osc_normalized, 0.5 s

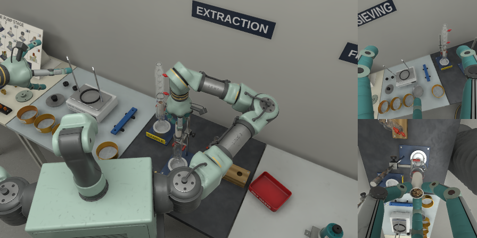R 387 -231 351, 3 1 -100, -50 87 -1, 21, tips 0 -19 146, 15 8 147, -16 9 147. L 442 182 596, 73 -52 -45, -49 -85 18, 142, tips 0 82 147, 71 -41 147, -71 -41 147. Base. Camera -303 -166 1177, 65 -6 -76, -8 -100 1

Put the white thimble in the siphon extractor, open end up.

[0.000, -0.001, -0.253, -0.002, 0.004, -0.002, 0.92, 0.000, 0.000, 0.000, 0.000, 0.000, 0.000, 0.000, 0.000, 0.000, 0.000, 0.000, 0.000, 0.000, 0.000, 0.000, -1.00, 0.000, 0.000, 0.000, 0.000, 0.000, 0.000, 0.000, 0.000, 0.000, 0.000, 0.000, 0.000]
